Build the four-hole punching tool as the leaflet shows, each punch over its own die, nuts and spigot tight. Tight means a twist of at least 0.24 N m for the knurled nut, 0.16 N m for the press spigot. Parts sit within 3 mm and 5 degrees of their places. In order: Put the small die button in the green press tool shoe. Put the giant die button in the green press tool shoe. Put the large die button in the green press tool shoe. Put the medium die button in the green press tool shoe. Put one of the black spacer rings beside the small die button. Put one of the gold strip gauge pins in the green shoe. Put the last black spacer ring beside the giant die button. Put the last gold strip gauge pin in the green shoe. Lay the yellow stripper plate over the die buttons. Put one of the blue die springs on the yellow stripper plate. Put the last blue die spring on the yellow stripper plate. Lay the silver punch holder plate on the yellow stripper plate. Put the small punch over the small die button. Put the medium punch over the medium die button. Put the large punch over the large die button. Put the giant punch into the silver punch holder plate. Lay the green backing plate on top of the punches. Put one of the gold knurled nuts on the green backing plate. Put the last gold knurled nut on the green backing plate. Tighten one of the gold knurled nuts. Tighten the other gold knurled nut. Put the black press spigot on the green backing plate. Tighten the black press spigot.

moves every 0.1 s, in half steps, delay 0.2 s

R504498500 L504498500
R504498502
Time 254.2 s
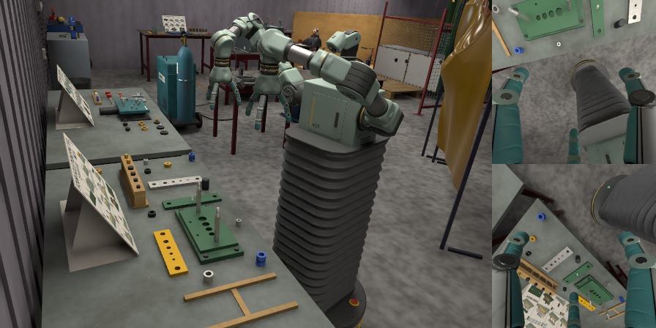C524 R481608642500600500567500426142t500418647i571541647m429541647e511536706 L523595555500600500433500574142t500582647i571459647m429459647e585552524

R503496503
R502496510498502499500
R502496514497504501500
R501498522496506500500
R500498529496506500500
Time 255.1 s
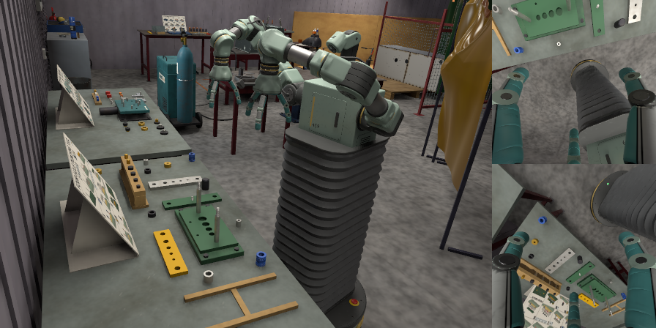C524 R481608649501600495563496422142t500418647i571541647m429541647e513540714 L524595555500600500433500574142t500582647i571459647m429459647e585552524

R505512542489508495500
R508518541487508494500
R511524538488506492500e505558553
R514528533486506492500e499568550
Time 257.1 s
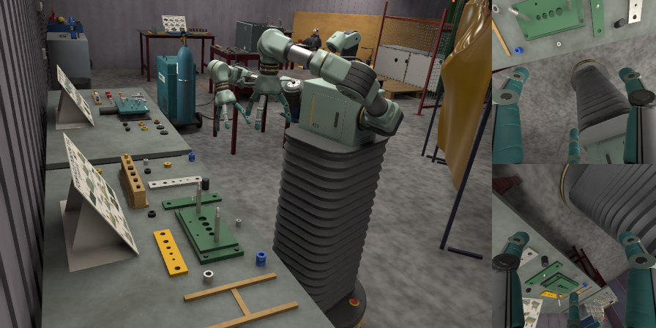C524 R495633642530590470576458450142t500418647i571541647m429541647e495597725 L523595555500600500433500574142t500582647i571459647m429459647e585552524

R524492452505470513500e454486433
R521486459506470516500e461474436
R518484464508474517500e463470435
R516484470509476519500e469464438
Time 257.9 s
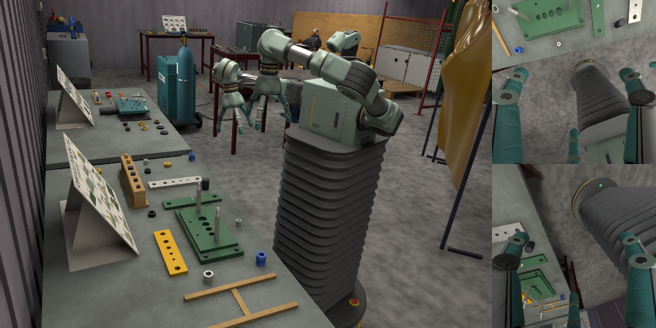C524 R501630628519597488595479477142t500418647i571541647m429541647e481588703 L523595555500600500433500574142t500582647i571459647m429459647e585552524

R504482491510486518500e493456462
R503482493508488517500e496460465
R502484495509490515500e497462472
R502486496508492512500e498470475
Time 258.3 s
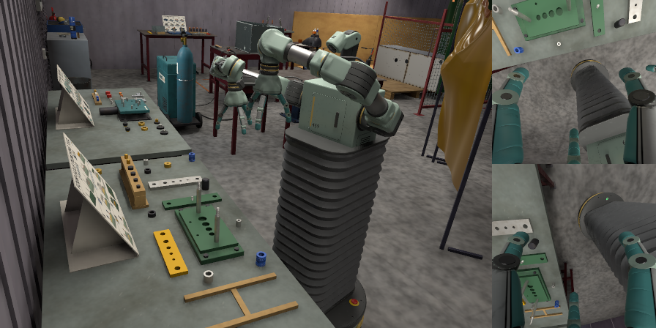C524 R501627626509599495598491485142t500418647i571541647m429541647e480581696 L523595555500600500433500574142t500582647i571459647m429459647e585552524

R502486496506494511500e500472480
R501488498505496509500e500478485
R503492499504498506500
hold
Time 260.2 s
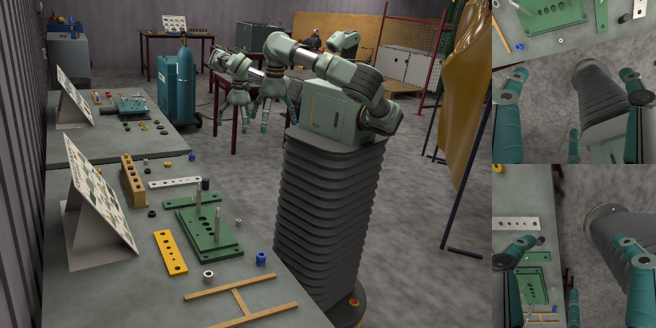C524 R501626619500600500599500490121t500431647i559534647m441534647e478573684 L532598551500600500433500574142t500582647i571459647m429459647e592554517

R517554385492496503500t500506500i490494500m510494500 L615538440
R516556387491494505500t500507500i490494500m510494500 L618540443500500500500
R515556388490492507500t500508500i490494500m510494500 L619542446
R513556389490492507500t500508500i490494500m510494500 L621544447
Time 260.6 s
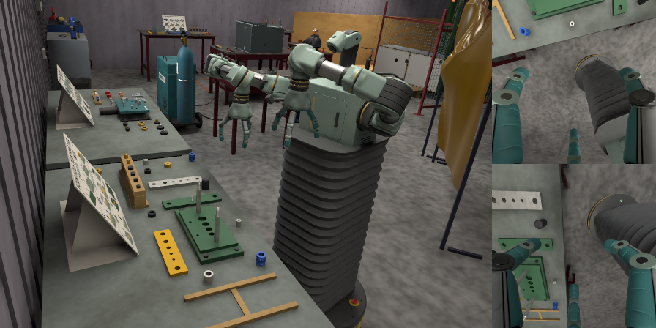C524 R503635598499600497600501492098t500439647i548527647m452527647e475577664 L551605540500600500433500574142t500582647i571459647m429459647e611560505

R509558388490492507500t500508500i490494500m510494500 L621544447
R508558385490494507500t500508500i490494500m510494500e513536398 L621544447
R511556382489494506500t500509500i489494500m511494500e519536399 L618540448
R514552381489494506500t500511500i489494500m511494500e526536400 L616538452
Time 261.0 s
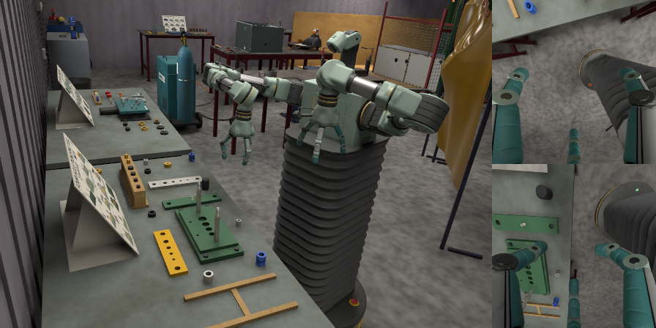C524 R505646577495600492600505497073t500449647i536521647m464521647e476583645 L573613531499600500433499574142t500582647i571459647m429459647e634568498

R513554383491492505500t500512500i489494500m511494500e533538398 L616536452
R513556385491494505500t500512500i495497500m505497500 L617536450
R512556387493494506500t500512500i495497500m505497500 L616536447
R509556392493496506500t500513500 L614536446
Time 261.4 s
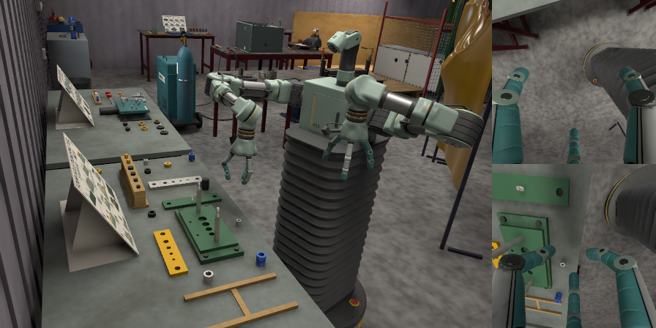C524 R507656556493599487600507500046t500463647i524514647m476514647e481589627 L593621521499600500433499574142t500582647i571459647m429459647e659576498

R508558400494496504500t500504499i493496498m507496498 L611536449
R505560412t500512495i482489491m518489491 L602534454
R503552440t500503500i501500500m499500500 L582526465
R500540471t500501501i505503502m495503502 L556518477
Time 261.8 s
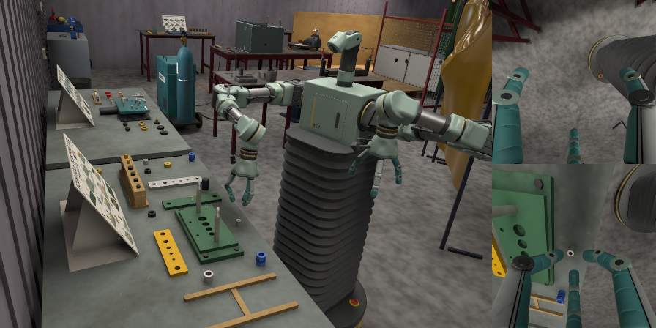C524 R509667536491598484600509503026t500474645i516509645m484509645e489597612 L614627511499600501433499574142t500582647i571459647m429459647e681588505

R499522493 L528508491
R497510501
L501498503
hold
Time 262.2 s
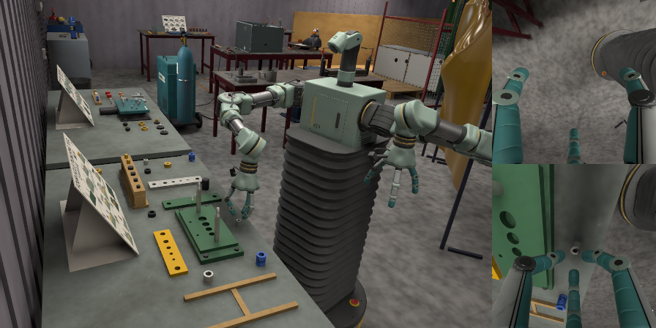C524 R509673532491598483600510503032t500475646i520512646m480512646e492602608 L621630507500600500433499574142t500582647i571459647m429459647e688592509

hold
hold
hold
R500496504
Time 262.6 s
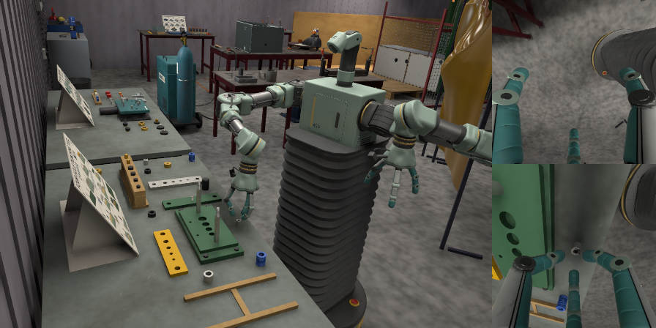C524 R509673532491598483599510503032t500475646i521512646m479512646e492602608 L621630507500600500433500574142t500582647i571459647m429459647e688592509

hold
L498494504
L499492506
hold
hold
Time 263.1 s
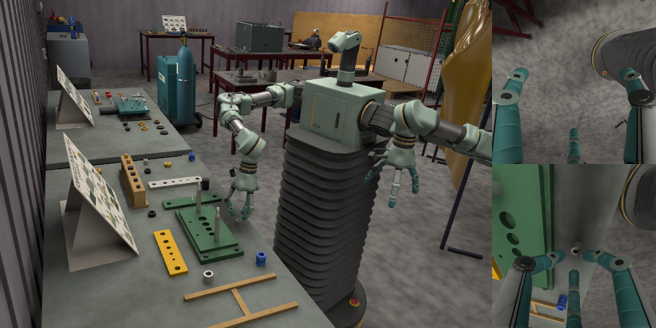C524 R508673532491598483599510503032t500475646i521512646m479512646e492602608 L621630507500600500433500574142t500582647i571459647m429459647e688592509

hold
R498504504
R498512505
R497526507
R497532507
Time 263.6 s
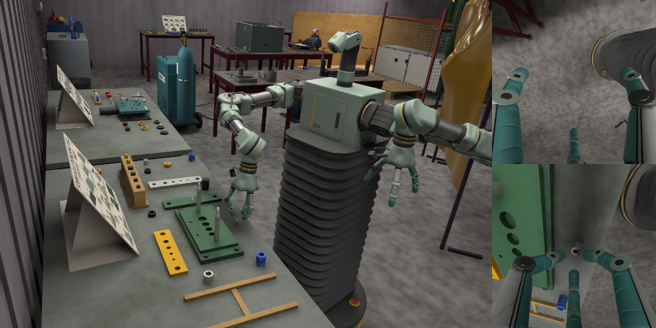C524 R508674532491598483599510503032t500475646i521512646m479512646e492602608 L621630508500600500433500574142t500582647i571459647m429459647e688592509

R498532505
R498524504
hold
R501504503
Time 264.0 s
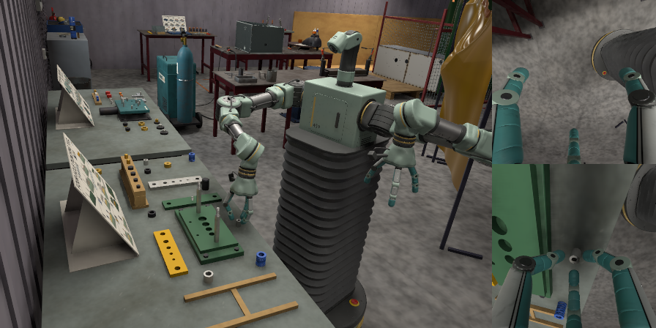C524 R508679533491598483600510503032t500475646i521512646m479512646e492606609 L621630508500600500433500574142t500582647i571459647m429459647e688592509

hold
hold
hold
hold
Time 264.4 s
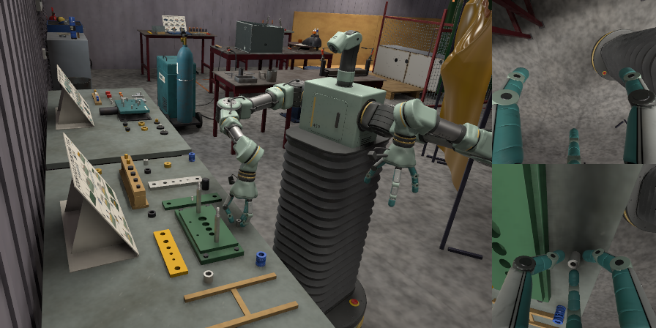C524 R508681533491598483599510503032t500475646i521512646m479512646e492607609 L621630508500600500433500574142t500582647i571459647m429459647e688592509

hold
R498496504
R498496505
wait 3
Rt500502500i498499500m502499500
Rt500504500i496498500m504498500
Rt500504500
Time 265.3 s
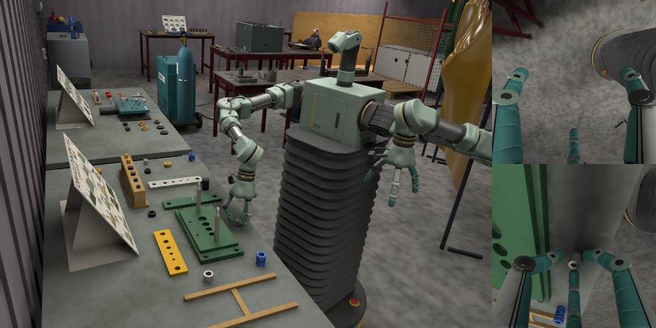C524 R507681533491598483599510503032t500476646i521512646m479512646e492607609 L621630508500600500433500574142t500582647i571459647m429459647e688592509

Rt500504500i496498500m504498500
Rt500504500i496498500m504498500
Rt500504500i496498500m504498500
Rt500504500i496497500m504497500
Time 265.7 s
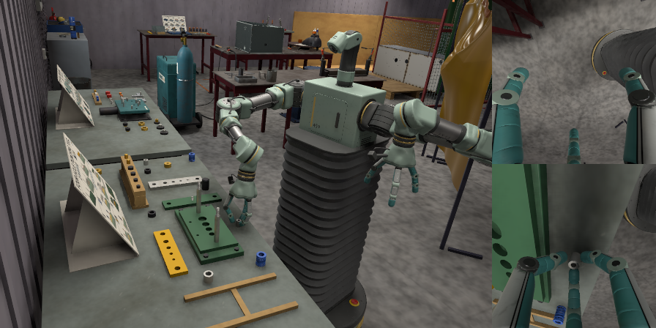C524 R507681533491598483599510503022t500481646i516509647m484509647e492607609 L621630508500600500433500574142t500582647i571459647m429459647e688592509

Rt500504500i496497500m504497500
Rt500504500i500499500m501500500
Rt500502499i496498498m504498498
Rt500505497i491495495m509495495
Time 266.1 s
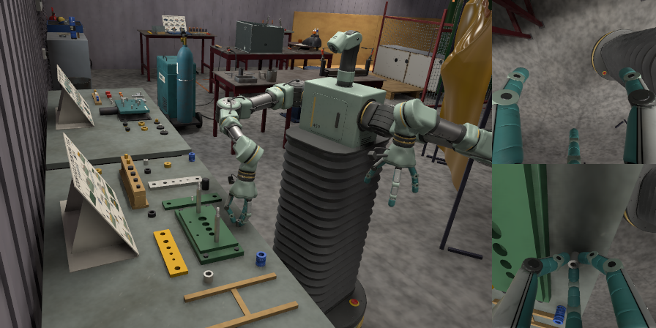C524 R507681533491598483599510503015t500484647i514508647m486508647e492607609 L621630508500600500433500574142t500582647i571459647m429459647e688592509

Rt500508495i487493492m513492492
Rt500509496i487493493
Rm511493494
Ri488494494
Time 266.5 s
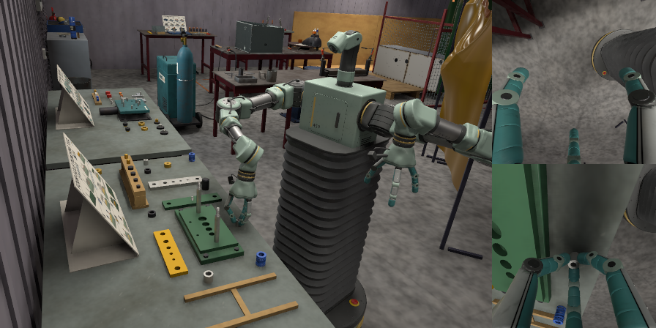C524 R507681533491598483599510503013t500485646i512507646m488507646e492607609 L621630508500600500433500574142t500582647i571459647m429459647e688592509

hold
hold
R501484503
R499470508
R493456534
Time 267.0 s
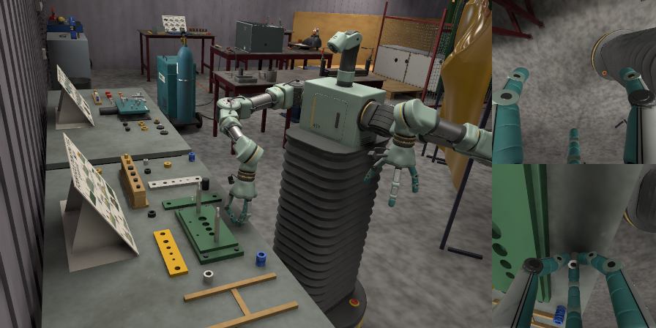C524 R507681533491598483599510503013t500485646i512507646m488507646e492607609 L621630508500600500433500574142t500582647i571459647m429459647e688592509

R487452567
R481456601
R479462620
R477468628
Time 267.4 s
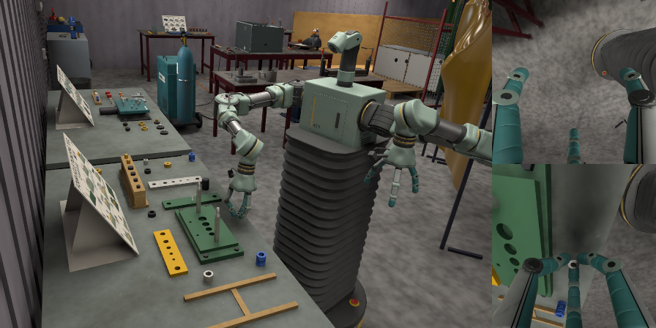C524 R506674540491598483599510503013t500485646i512507646m488507646e486601617 L621630508500600500433500574142t500582647i571459647m429459647e688592509

R478470626
R481474619
R484478607
R487484582
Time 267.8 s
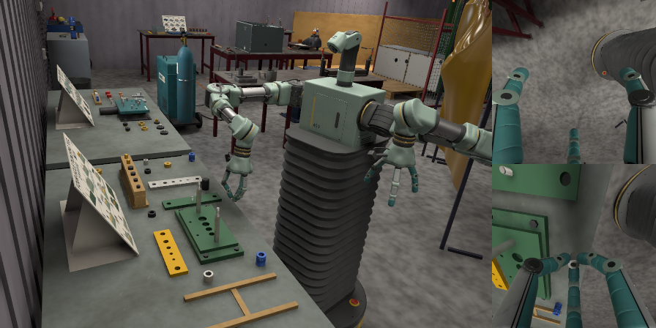C524 R502668562491598483599510503013t500485646i512507646m488507646e477597637 L621630508500600500433500574142t500582647i571459647m429459647e688592509

R492490556
R495494531
hold
hold
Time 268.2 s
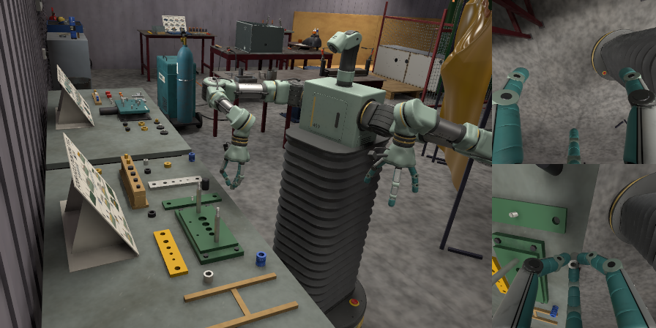C524 R500666575491598483599510503013t500485646i512507646m488507646e474596648 L621630508500600500433500574142t500582647i571459647m429459647e688592509

hold
hold
B502498506
B506495517
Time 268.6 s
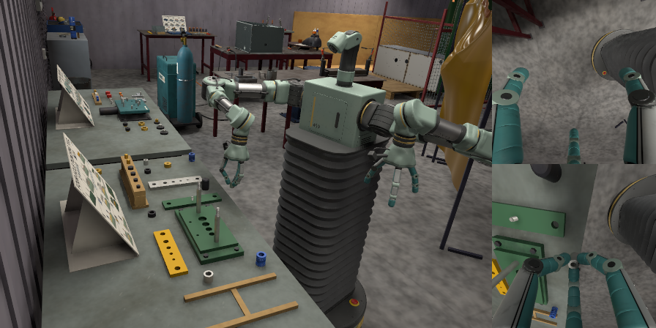C524 R500666576491598483599510503013t500485646i512507646m488507646e474595648 L621630508500600500433500574142t500582647i571459647m429459647e688592509

B511491529
B516488540
B521485551
B524483560
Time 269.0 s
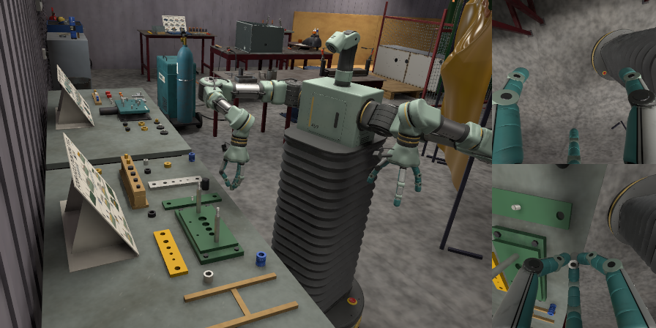C524 R499666568492598482599510510013t500485646i512507646m488507646e467596637 L625630509500600500427500569142t500582647i571459647m429459647e691592515

B527481567
B529479573
B530478577
B531478579
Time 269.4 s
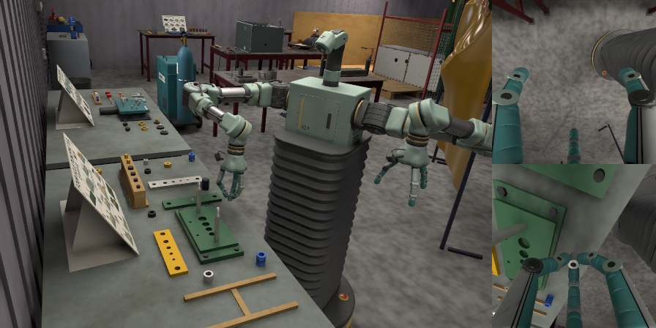C524 R500666545496598481595510530013t500485646i512507646m488507646e455595607 L635630512500600500415500553142t500582647i571459647m429459647e699592532

B531478578
B530478576
B529479572
B527481566
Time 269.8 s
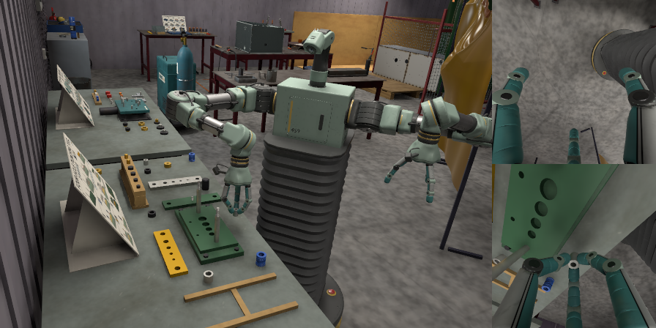C524 R506666520500598481586510551013t500485646i512507646m488507646e449595570 L645630520500600500405500532142t500582647i571459647m429459647e704592553

B523484559
B519486550
Rt500509495i488495494m510493494 B515488539
B511492527
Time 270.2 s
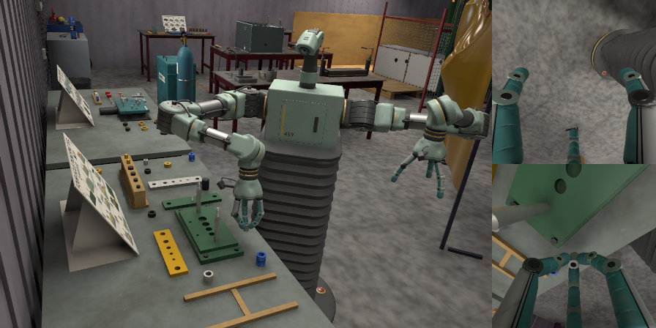C524 R515666502504598481575509565013t500485646i512507646m488507646e450595541 L652630526500600500401500515142t500582647i571459647m429459647e704592570

B506496515
hold
hold
hold
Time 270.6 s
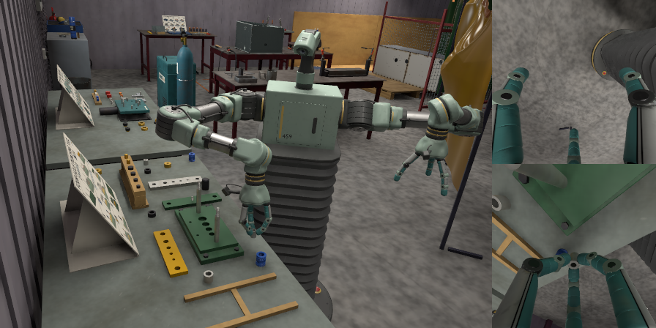C524 R519666497505598482571510569013t500486646i512508646m487507646e451595532 L654630529500600500400500509142t500582647i571459647m429459647e703592575

hold
hold
R490486502
R482468508
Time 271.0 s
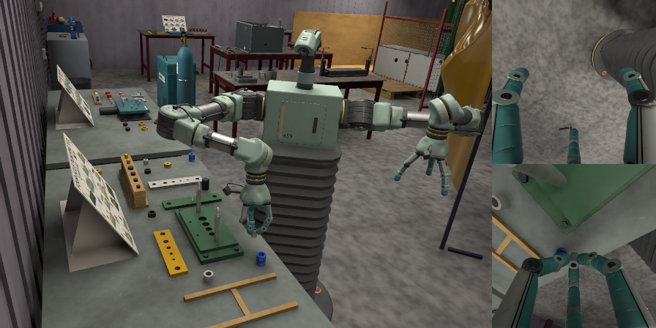C524 R519666497505598481572510569013t500486645i512508646m487507646e451595533 L654630529500600500400500510142t500582647i571459647m429459647e703592575

R458442514497498499500
R435426521497494499500i489493494m511493494
R415416525497488499500
R404414530497484499500
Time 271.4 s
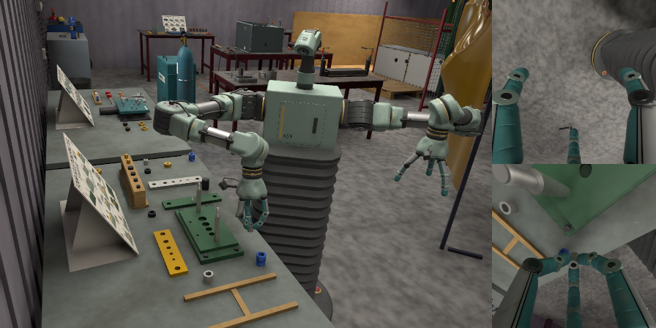C524 R513658499505598481571510570013t500486645i512507646m487507646e445591538 L654630529500600500400500510142t500582647i571459647m429459647e703592575

R398416531497480499500
R399426533497480497500
R409468530497482499500
R425518528497488499500
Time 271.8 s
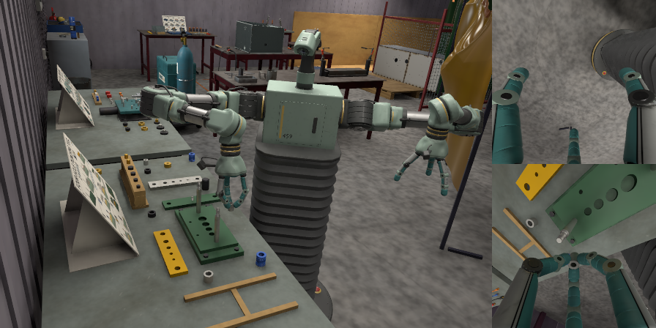C524 R496643504508597479563511577013t500486646i512507646m487507646e432584555 L654630529500600500400500510142t500582647i571459647m429459647e703592575

R452576520
R475614513e485554515
R493626509e499554494
R501616506
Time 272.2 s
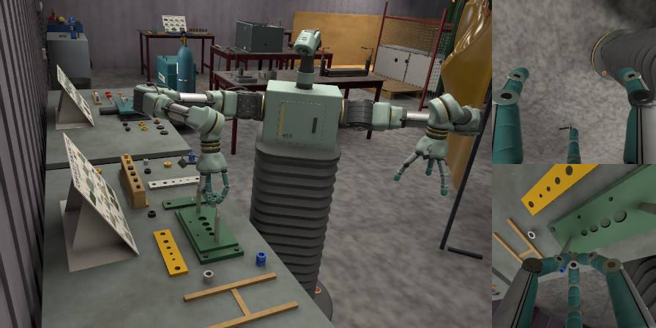C524 R485653508510597479558511580013t500486646i512507646m487507646e425590564 L654630529500600500400500510142t500582647i571459647m429459647e703592575

R502588506
R499560503
R499530503
R499512503
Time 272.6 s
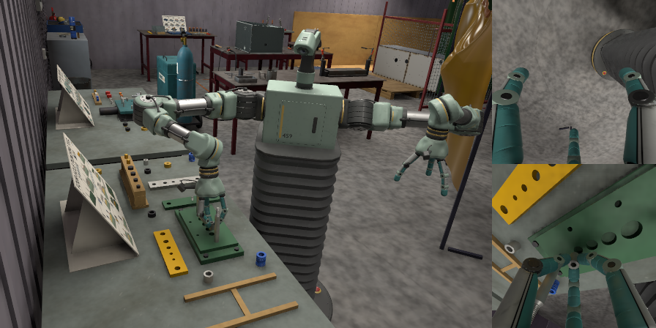C524 R485671508510597479558511580013t500486646i512507646m488507646e425598563 L654630529500600500400500510142t500582647i571459647m429459647e703592575

hold
hold
hold
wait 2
R501498502
